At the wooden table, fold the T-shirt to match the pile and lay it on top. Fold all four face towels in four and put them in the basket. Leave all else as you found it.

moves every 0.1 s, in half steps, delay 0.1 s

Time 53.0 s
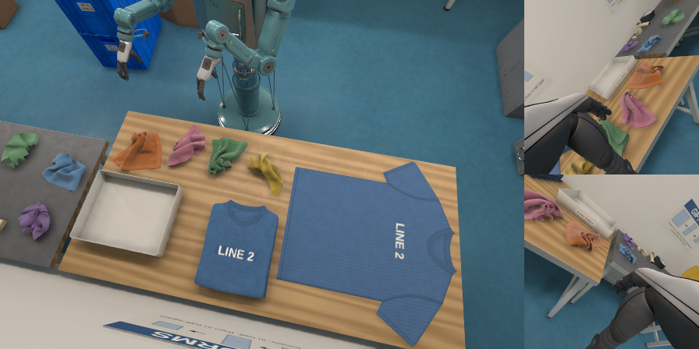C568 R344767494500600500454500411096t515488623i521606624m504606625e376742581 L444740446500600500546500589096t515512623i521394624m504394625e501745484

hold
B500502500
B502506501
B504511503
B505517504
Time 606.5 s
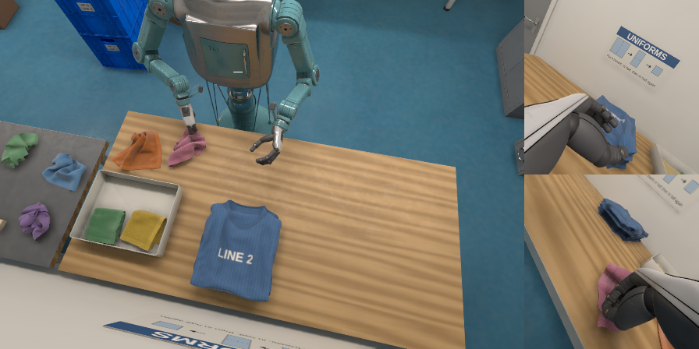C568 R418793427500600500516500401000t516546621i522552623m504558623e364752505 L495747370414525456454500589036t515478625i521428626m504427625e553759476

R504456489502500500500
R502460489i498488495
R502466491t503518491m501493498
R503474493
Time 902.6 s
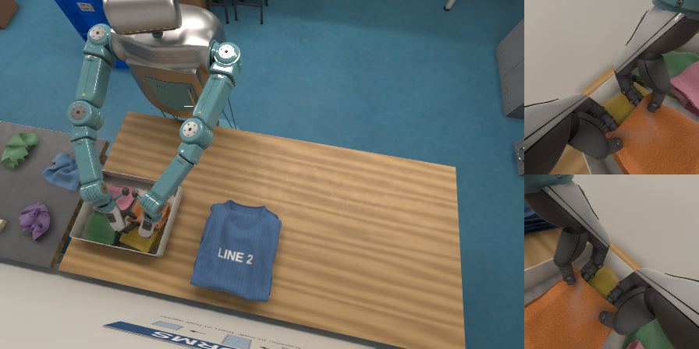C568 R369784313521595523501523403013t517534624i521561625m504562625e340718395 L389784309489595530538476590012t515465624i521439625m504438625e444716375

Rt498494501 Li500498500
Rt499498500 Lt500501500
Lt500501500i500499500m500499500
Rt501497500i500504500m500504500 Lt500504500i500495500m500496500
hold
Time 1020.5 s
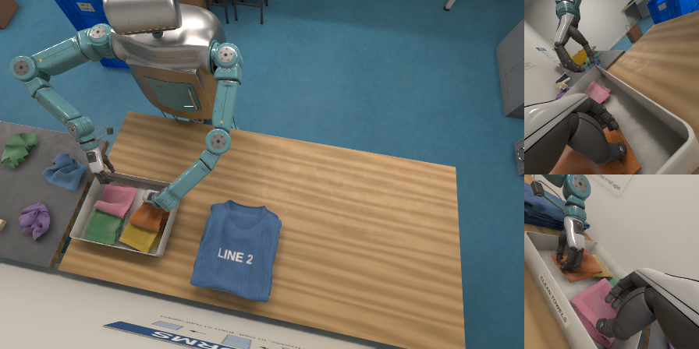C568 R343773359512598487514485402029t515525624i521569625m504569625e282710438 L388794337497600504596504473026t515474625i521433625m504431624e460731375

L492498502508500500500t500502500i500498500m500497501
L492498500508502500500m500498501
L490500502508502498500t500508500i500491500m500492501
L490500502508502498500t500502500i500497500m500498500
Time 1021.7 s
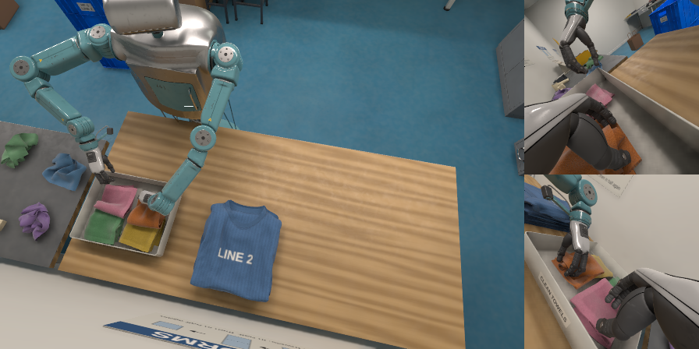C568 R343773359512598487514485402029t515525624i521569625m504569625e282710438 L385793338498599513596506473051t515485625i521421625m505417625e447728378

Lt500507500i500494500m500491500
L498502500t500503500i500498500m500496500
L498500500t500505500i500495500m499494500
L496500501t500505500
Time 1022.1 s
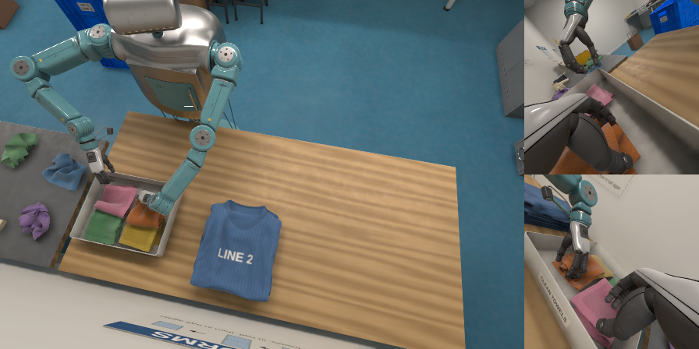C568 R343773359512598487514485402029t515525624i521569625m504569625e282710438 L384793338498599513596506473063t515491625i521416625m505410625e446728378

Li500496500m499496500
L498500500t500504500i500497500m500496500
L496500501m500498500
L496502501t500503500i500497500m500497500
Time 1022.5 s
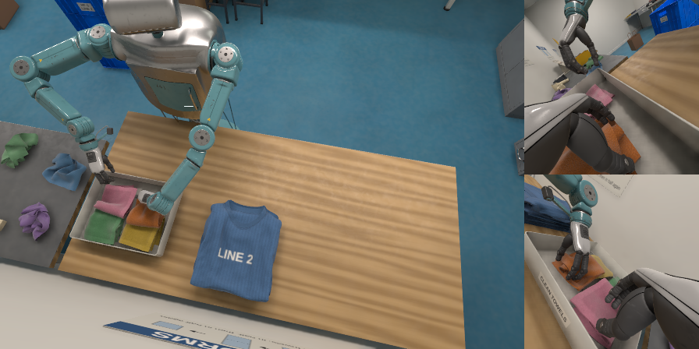C568 R343773359512598487514485402029t515525624i521569625m504569625e282710438 L384793338498599513596506473071t515495625i521411625m504407625e445728378

L496502503m500499500
L496502503t500503500i500497500m500498500
hold
L496502501
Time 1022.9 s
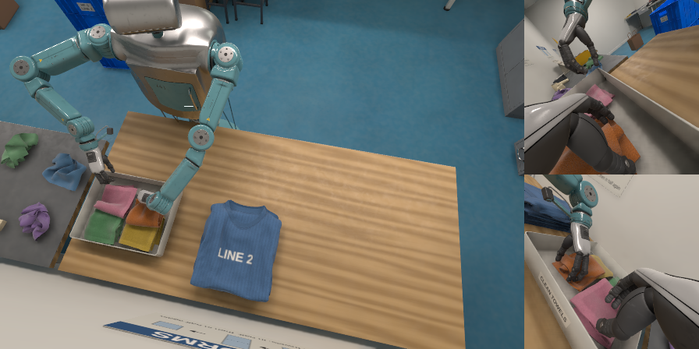C568 R343773359512598487514485402029t515525624i521569625m504569625e282710438 L383794339498599513596506473076t515498625i521408625m504406625e445728378

L498502500i500501500m500499500
L500502500t500495500i500504500m500502500
Lt500488500i499508500m500505500
Lt500484500i499510500m500507500
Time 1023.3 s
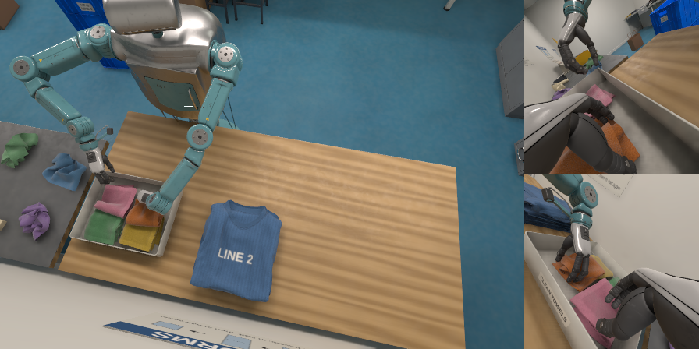C568 R343773359512598487514485402029t515525624i521569625m504569625e282710438 L383794339498599513596506473074t516497625i521410625m504406625e444728378

L500502500t500489500
Li500505500m500507500
Lt500498499i500504500m500507500
Lt500500499
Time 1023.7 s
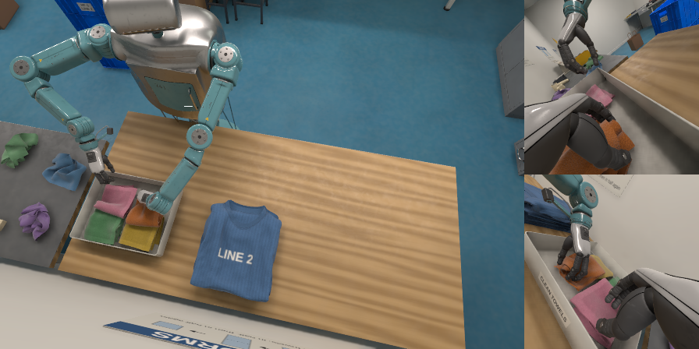C568 R343773359512598487514485402029t515525624i521569625m504569625e282710438 L383794339498599513596506473053t516484625i521419625m504413625e443728379

Lm500505501
Li500502500m500504500
L500500500
L500498500m500503500
L500494500
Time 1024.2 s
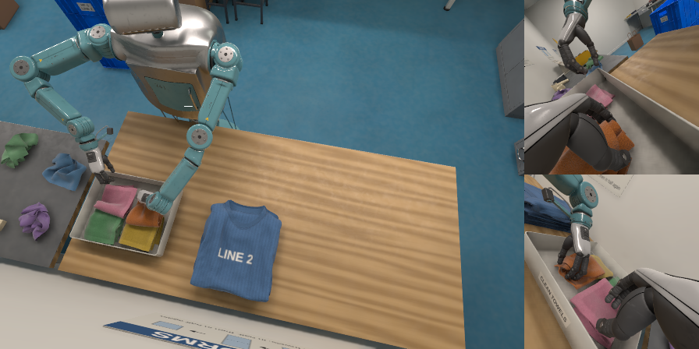C568 R343773359512598487514485402029t515525624i521569625m504569625e282710438 L383794339498599513596506473049t516485624i521423625m504418625e443728379

L502486500m500502500
L502478500m500502500
L502470500496494499500
L505466503492488500500
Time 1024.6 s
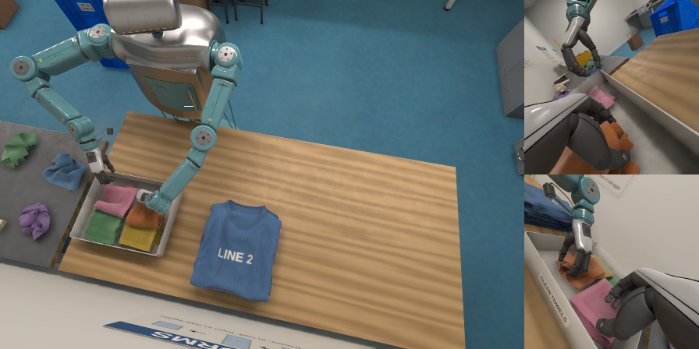C568 R343773359512598487514485402029t515525624i521569625m504569625e282710438 L383790339498599513596505473048t516485624i521423625m504420625e447728377

L513466506490484502500t499503500i501498500m500498500
L516466509490482502500t499502500m500499500
L518470509492480502500t499507500i500493500m500494500
L518474507494478501500t500501500i500497500m500499500
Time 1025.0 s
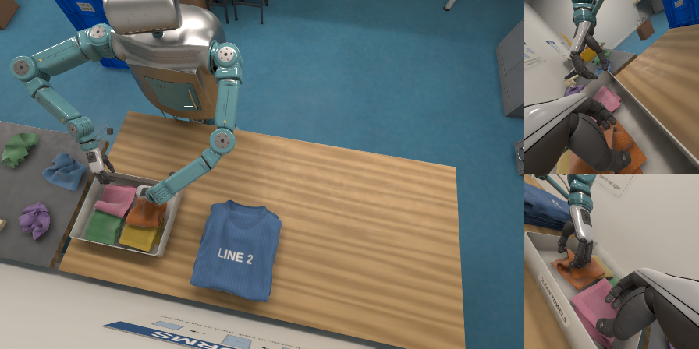C568 R343773359512598487514485402029t515525624i521569625m504569625e282710438 L386783340497600505599504485051t515486624i521421626m504419625e464728374

L519480504496478501500
L517484505496482501500t500497500i500503500m500502500e544486497
L513490504496486501500t500496500i500502500m500501500
L509494502498490500500t501490500i500505500m500503500
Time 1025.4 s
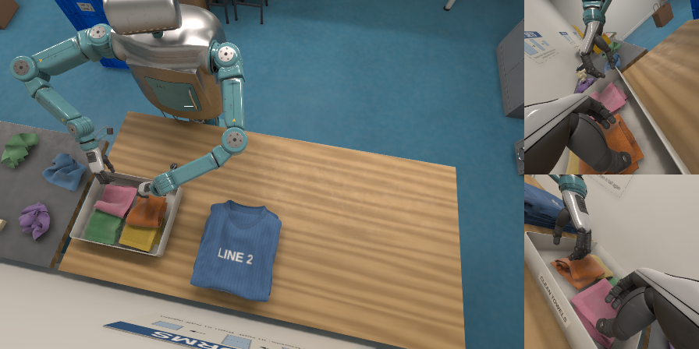C568 R343773359512598487514485402029t515525624i521569625m504569625e282710438 L389779340496600501600504500053t515487624i521419626m504418625e476726373

L504496501t500498500i500501500m500501500
Lt500501500m500502500
hold
hold
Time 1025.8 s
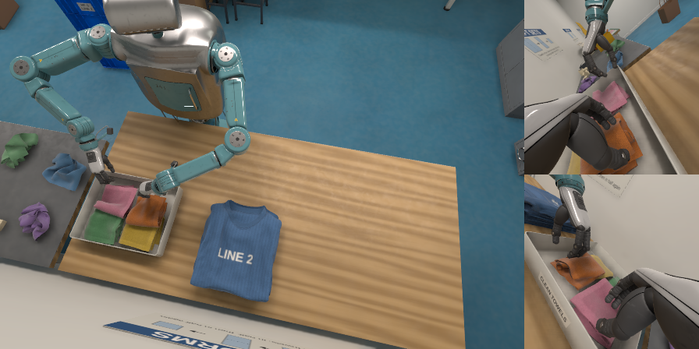C568 R343773359512598487514485402029t515525624i521569625m504569625e282710438 L390779341496600500600504503048t515484624i521421626m504420625e478725373

hold
Lt513495501i501491500m500497501
Lt539476495i502472496m500484502
Lt553453480i504449482m500451495
Lt541435463i504451477m500442487
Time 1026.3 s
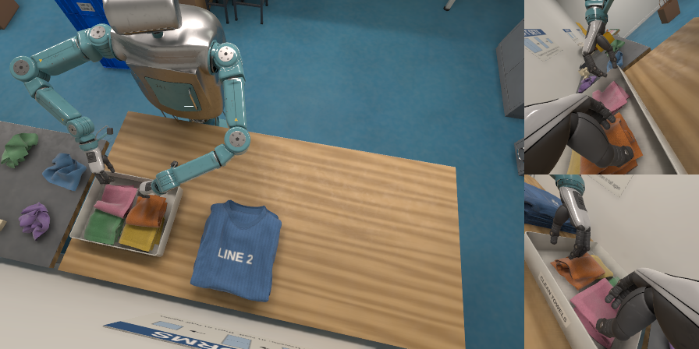C568 R343773359512598487514485402029t515525624i521569625m504569625e282710438 L390779341496600500600504503051t529480625i522411625m504416626e478725373

Lt506431454i504464476m500446476
Lt489452466i502483486
Lt488477483i501493493
Lt494496498i497506507m500502502
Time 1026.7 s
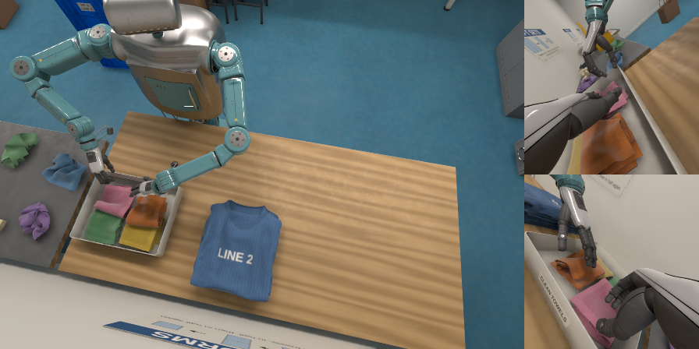C568 R343773359512598487514485402029t515525624i521569625m504569625e282710438 L390779341496600500600504503034t566405580i526360600m504352608e478725373

Lt497512509i491535525m500537520
Lt489526513i490568529m500586510
Lt477539509i493578519m502596474
Lt466546496i498559504m503569454
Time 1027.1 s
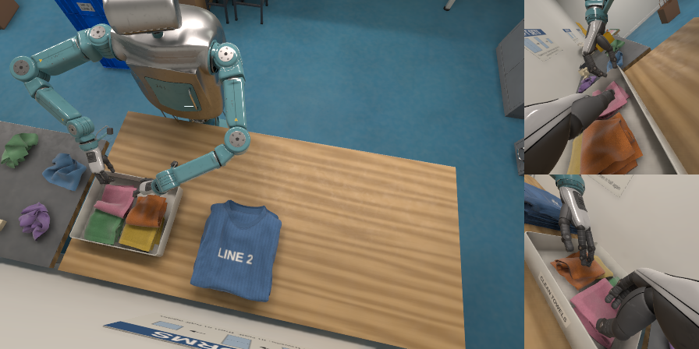C568 R343773359512598487514485402029t515525624i521569625m504569625e282710438 L390779341496600500600504503006t556409585i518389622m503388625e478725373

Li501531497
Li501511498
Lm500502493
Lt497503499i501505498m500500495
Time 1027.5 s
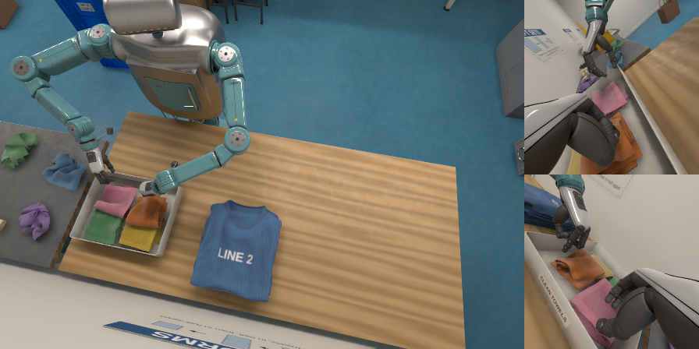C568 R343773359512598487514485402029t515525624i521569625m504569625e282710438 L390779341496600500600504503000t524453582i516447626m506456579e478725373

L495500503496500499500
L485500509489500496500
L476502513484502491500i500498501
L469502516480502490500i500498501
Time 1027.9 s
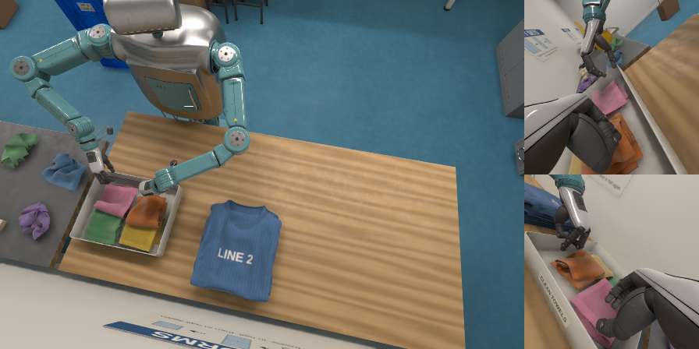C568 R343773359512598487514485402029t515525624i521569625m504569625e282710438 L389779341497600497600503502000t521456581i518454624m506456575e478725373

L467504517477502488500
L469504516475502487500
L472506514475502487500i499500500
L476508513477502488500
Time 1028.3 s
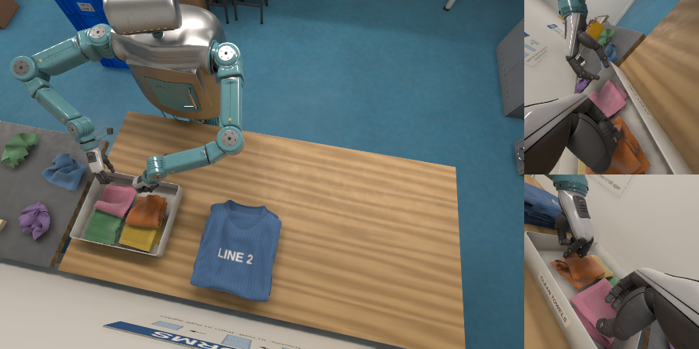C568 R343773359512598487514485402029t515525624i521569625m504569625e282710438 L383780344506598480600494501000t521456581i518452625m506456575e472722372

L480510512477502488500
L482510510477502486500
L485510507475502487500
L489512506475500489500e472496502
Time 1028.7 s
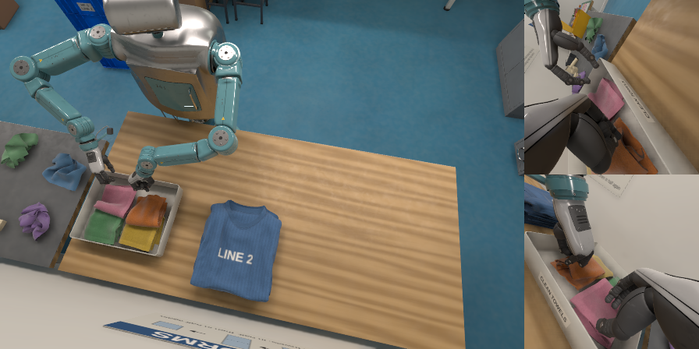C568 R343773359512598487514485402029t515525624i521569625m504569625e282710438 L379781346515592464599485502000t521456581i517452624m506456575e465721371

L493518505475498489500
L493524504475498489500
L495528503478498490500
L496526501480500494500
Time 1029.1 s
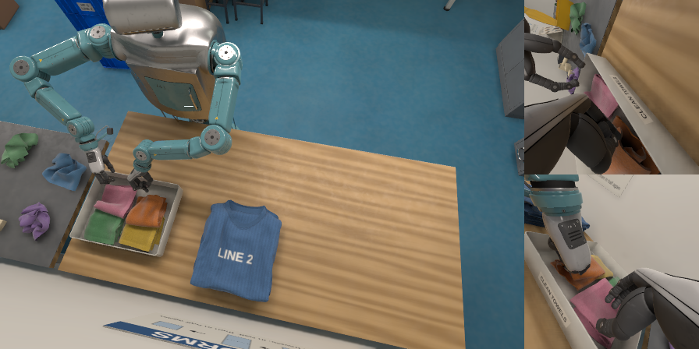C568 R343773359512598487514485402029t515525624i521569625m504569625e282710438 L377785346523582448597477506000t521456581i517452624m506456575e459722372

L498522500485500495500
L500516500489498496500
hold
L498502500498500498500
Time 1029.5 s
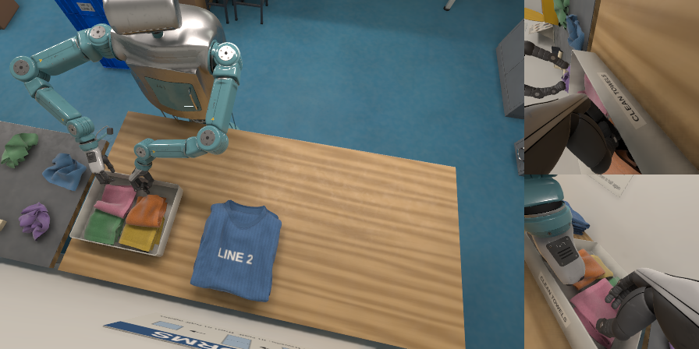C568 R343773359512598487514485402029t515525624i521569625m504569625e282710438 L377789346526575439596474510000t521456581i517452624m506456575e456725374

hold
L500500500
hold
hold
L502502500
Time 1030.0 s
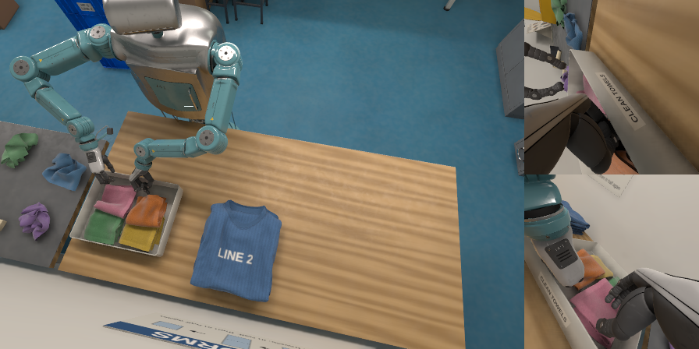C568 R343773359512598487514485402029t515525624i521569625m504569625e282710438 L376789346527574438596473510000t521456581i517452624m506456575e455725374

L504504499
L504506499
L505508497
L507508495
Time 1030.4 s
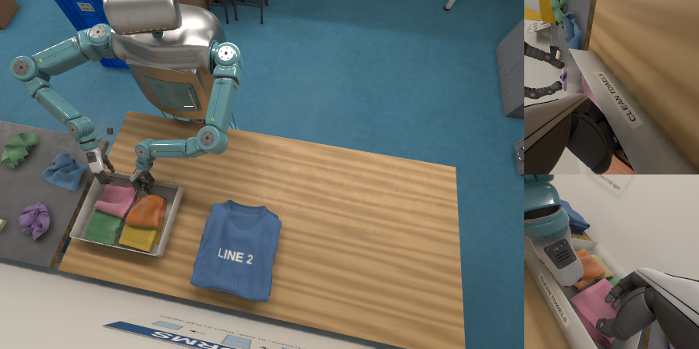C568 R343773359512598487514485402029t515525624i521569625m504569625e282710438 L377790346527574438596473510000t521456581i517452624m506456575e456726374

L509508494
L507506495
L507506495502502500500
L507506493
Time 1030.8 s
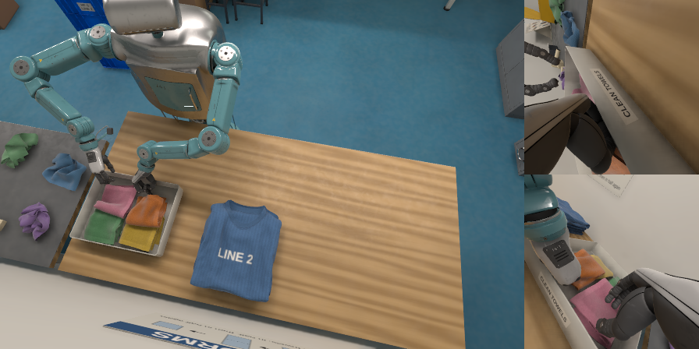C568 R343773359512598487514485402029t515525624i521569625m504569625e282710438 L379791344527574439596473510000t521456581i517452624m506456575e457726374

L509506492
L506504491
L504504491
L506502491
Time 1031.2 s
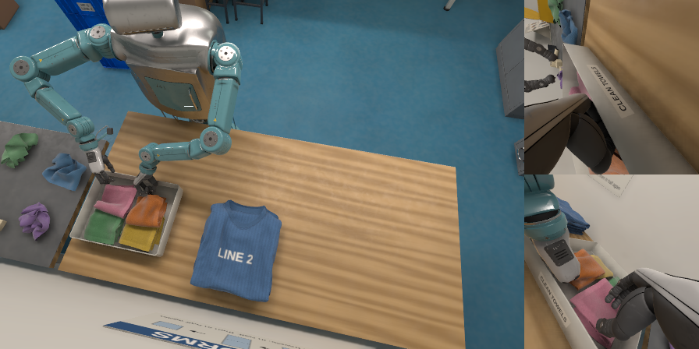C568 R343773359512598487514485402029t515525624i521569625m504569625e282710438 L380793343527575439596473509000t521456581i517452624m506456575e459726374

L509502492
L511500494
L511500496
L511498496
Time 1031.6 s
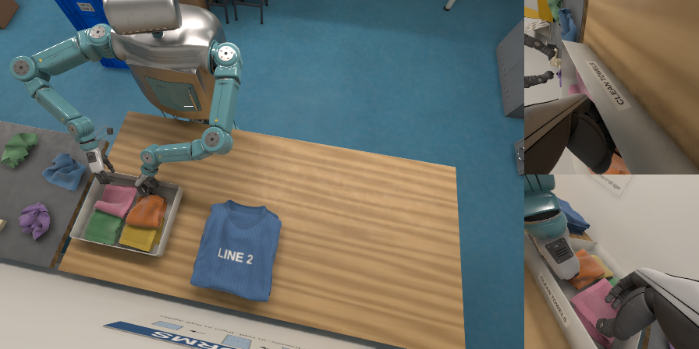C568 R343773359512598487514485402029t515525624i521569625m504569625e282710438 L382793341527575439596473509000t521456581i517452624m506456575e460726374

L509498496
L509498496
L511500496
L511500496
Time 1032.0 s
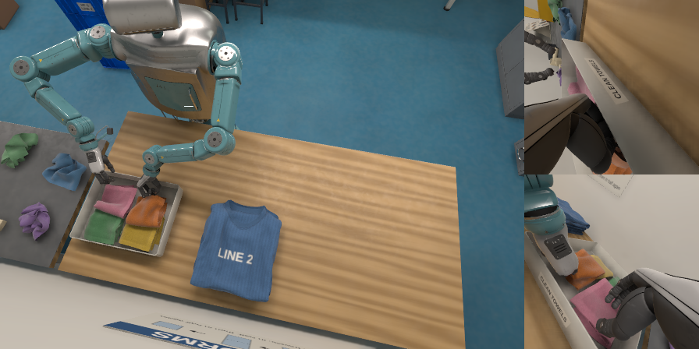C568 R343773359512598487514485402029t515525624i521569625m504569625e282710438 L384793340527575439596473509000t521456581i517452624m506456575e462726373

L512500498
L512498498
L512498498
L512498498e507492496
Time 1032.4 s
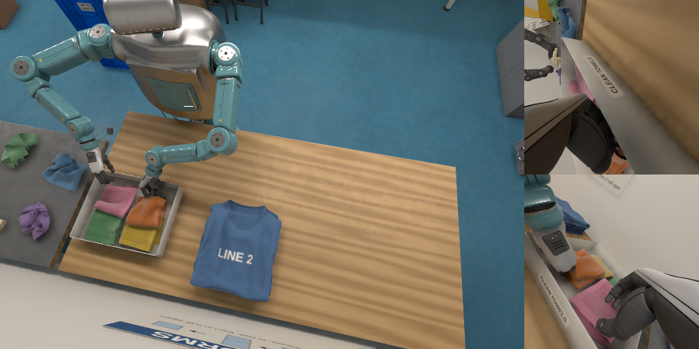C568 R343773359512598487514485402029t515525624i521569625m504569625e282710438 L387792340527574439596473509000t521456581i517452624m506456575e465726373

L512498498
L512498498
L512498498
L510498498
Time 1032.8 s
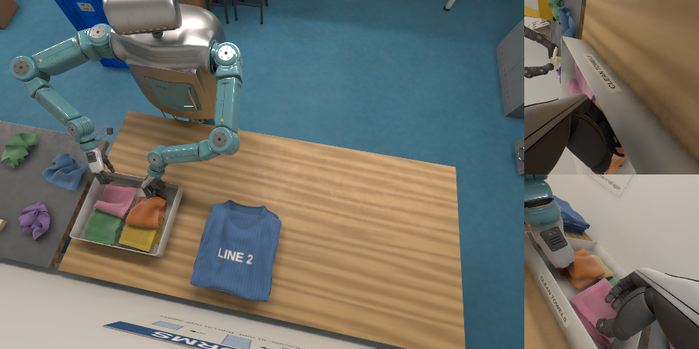C568 R343773359512598487514485402029t515525624i521569625m504569625e282710438 L389792339527575439596473509000t521456581i517452624m506456575e467725372

L508498498
L508498498
hold
hold
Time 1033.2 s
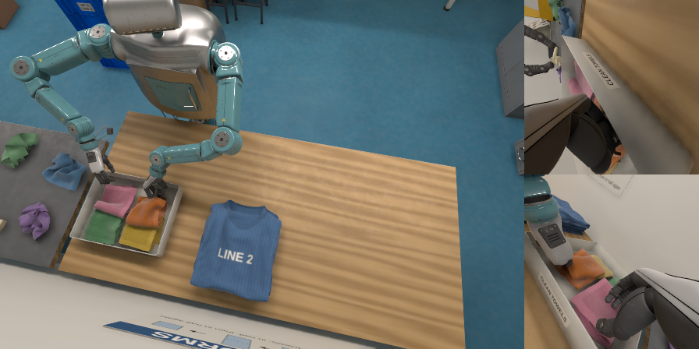C568 R343773359512598487514485402029t515525624i521569625m504569625e282710438 L391792339527575439596473509000t521456581i517452624m506456575e469724372

hold
L502498500
L504496497502500500500
L505494497504500501500
L505494497506500501500
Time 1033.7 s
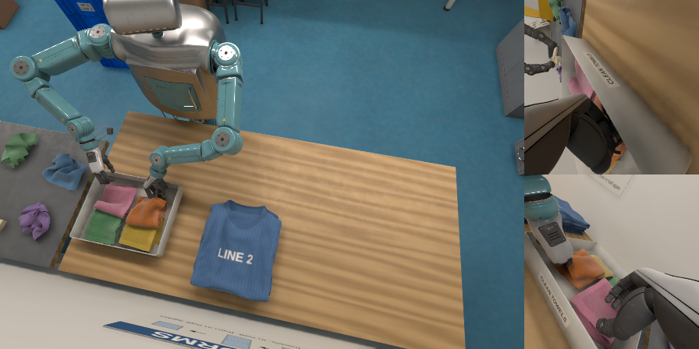C568 R343773359512598487514485402029t515525624i521569625m504569625e282710438 L392791339527575439596473508000t521456581i517452624m506456575e470724372

L505494497506500501500
L505494495506500501500
L505494497506502501500
L505492497506502501500
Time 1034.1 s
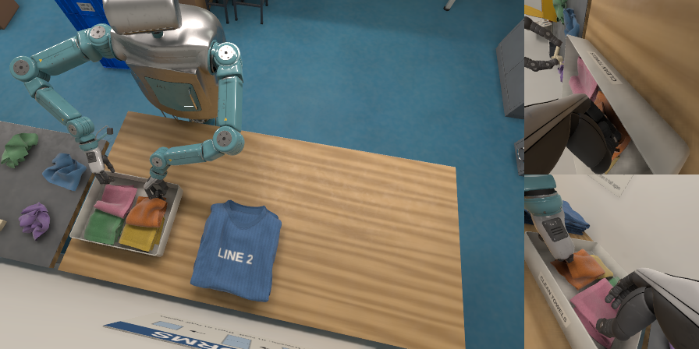C568 R343773359512598487514485402029t515525624i521569625m504569625e282710438 L393790338526578443596473507000t521456581i517452624m506456575e471722372

L505492497
L505492495504500501500
L505492497506500501500
L505492497506500501500
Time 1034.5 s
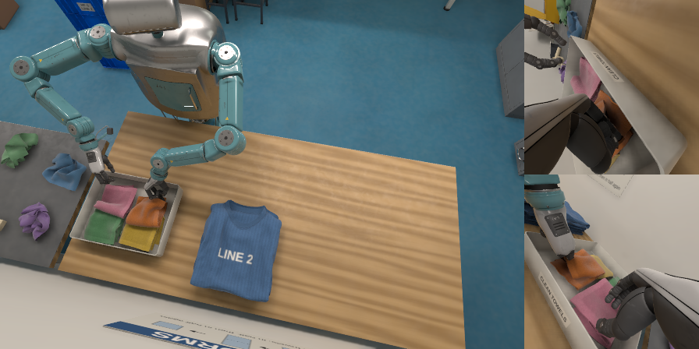C568 R343773359512598487514485402029t515525624i521569625m504569625e282710438 L394788337525580446596474505000t521456581i517452624m506456575e473721371

L505494497506502501500
L505496497
L504496497502500502500
L502498498502500500500
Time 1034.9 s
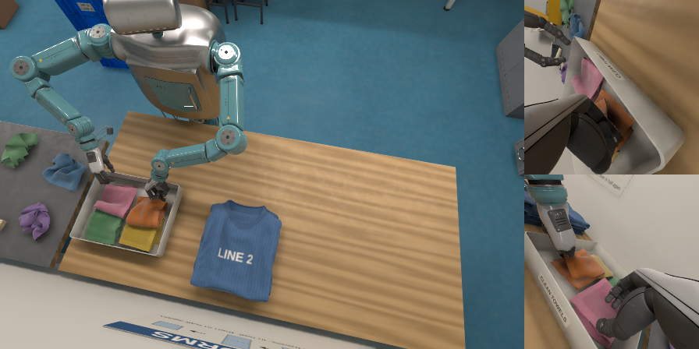C568 R343773359512598487514485402029t515525624i521569625m504569625e282710438 L395787337524582448596474504000t521456581i517452624m506456575e474719371

L500498498502500500500
hold
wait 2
L502502500
L502504500500498498500
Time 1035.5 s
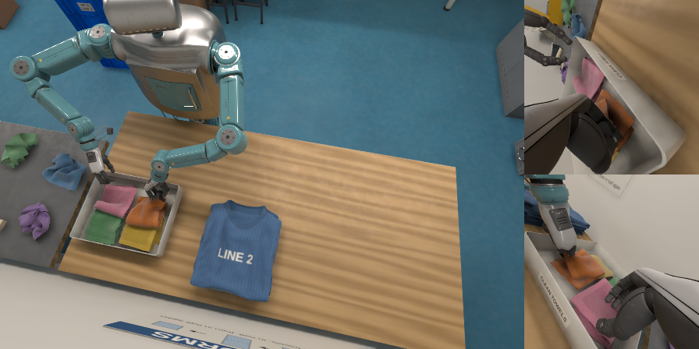C568 R343773359512598487514485402029t515525624i521569625m504569625e282710438 L395787337524583449597474504000t521456581i517452624m506456575e474719371

L504506497499498494500
L504506497498496492500
L505506495500496492500
L505508497500496492500
